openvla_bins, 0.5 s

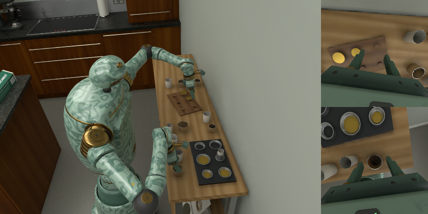R 82 275 1186, 37 71 60, 8 62 -78, 66. L 209 -84 1582, 24 78 58, -10 61 -78, 56. Base. Camera 1028, -6 -78 -62

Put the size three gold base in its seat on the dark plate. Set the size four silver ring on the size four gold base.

128 128 128 128 128 128 153 121 128 191 127 102 113 131 128 128 128
